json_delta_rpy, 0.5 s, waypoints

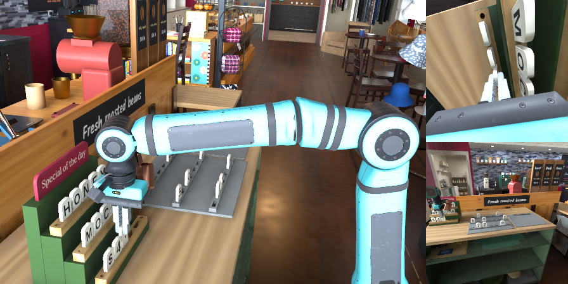R 593 354 88, 3 -4 -100, 91 41 1, 7. Base. Camera -20 912 624, 52 -77 -36, -82 -57 5

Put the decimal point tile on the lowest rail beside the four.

{"arm": {"position": {"x": 0.7, "y": -1.9, "z": -10.3}, "rotation": {"roll": 2.2, "pitch": 1.0, "yaw": 0.0}, "grip": 0.00}}
